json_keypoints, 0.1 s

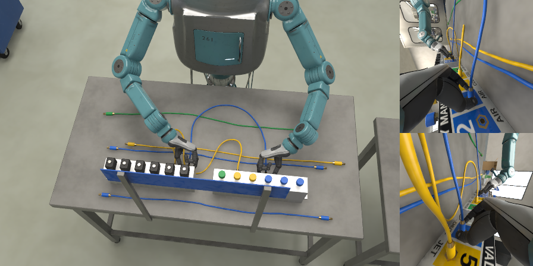R 610 -67 51, 74 13 -66, -17 98 0, 15, tips 17 27 124, 15 69 125, 6 44 68. L 607 236 53, 74 -8 -67, 11 99 0, 14, tips 18 -27 124, 15 -68 125, 7 -44 68. Base. Camera 1147 112 1427, -45 -10 -89, -13 99 -4
{"right": {"points": [521.0, -82.8, 130.3, 612.7, -84.0, 51.0, 606.7, -49.7, 51.1], "thumb": [16.9, 26.6, 124.1], "index": [15.3, 68.6, 125.1], "middle": [6.1, 44.1, 67.5]}, "left": {"points": [518.3, 246.1, 132.5, 609.2, 253.0, 52.6, 605.4, 219.1, 52.6], "thumb": [17.8, -26.7, 124.2], "index": [14.8, -67.8, 125.2], "middle": [6.9, -43.6, 67.5]}, "base": [0.0, 0.0, 0.000]}

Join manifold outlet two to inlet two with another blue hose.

{"right": {"points": [519.0, -83.9, 139.8, 611.1, -85.8, 60.9, 605.6, -51.4, 61.4], "thumb": [16.4, 26.0, 124.1], "index": [15.3, 68.0, 124.8], "middle": [6.1, 45.1, 71.5]}, "left": {"points": [516.8, 247.0, 141.7, 607.2, 254.6, 61.4, 604.0, 220.5, 61.8], "thumb": [15.3, -26.1, 123.7], "index": [14.5, -68.1, 124.9], "middle": [5.8, -43.2, 72.0]}, "base": [0.2, 0.0, 0.000]}
